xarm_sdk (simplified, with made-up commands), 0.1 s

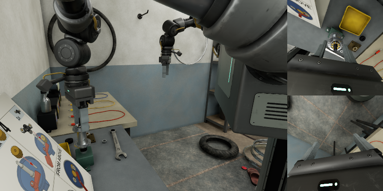R 396 -495 1008, 0 0 -100, 0 100 0, 110. L 541 175 936, 0 0 -100, 83 -56 0, 52. Camera 231 547 1146, 28 -92 -26, -96 -29 1
right.set_servo_cartesian([395.7, -494.8, 1008.1, 180.0, 0.0, 180.0])
right.set_gripper_position(850)
left.set_servo_cartesian([540.6, 174.8, 935.6, 180.0, 0.3, 55.7])
left.set_gripper_position(402)

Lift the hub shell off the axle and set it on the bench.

right.set_servo_cartesian([395.6, -494.9, 1008.1, 180.0, 0.0, 179.9])
left.set_servo_cartesian([540.6, 174.7, 936.4, 179.9, 0.2, 55.6])
left.set_gripper_position(93)
